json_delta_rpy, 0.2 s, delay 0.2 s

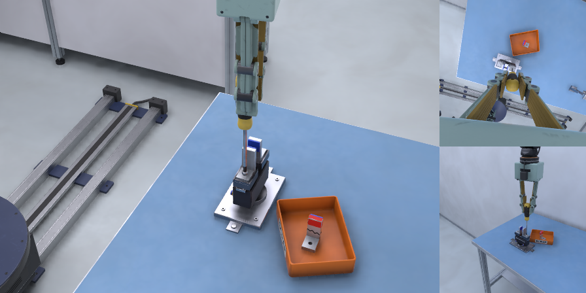R 960 -42 264, 0 -1 -100, 18 -98 1, 31. Camera 1257 -832 881, -31 69 -65, 92 40 -1

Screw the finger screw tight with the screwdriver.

{"arm": {"position": {"x": 0.0, "y": -0.2, "z": 0.0}, "grip": 0.00}}
